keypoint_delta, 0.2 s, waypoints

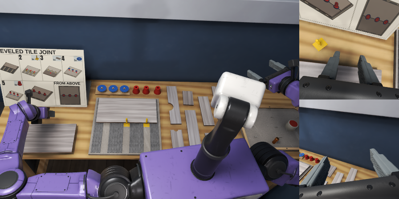R 487 655 703, -33 29 90, 89 -21 40, 94. L -425 962 658, 10 83 54, 99 -13 1, 43. Base. Camera 1048, 5 78 62, 100 -6 0

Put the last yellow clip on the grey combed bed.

R500500500 L441502493485503505484490509
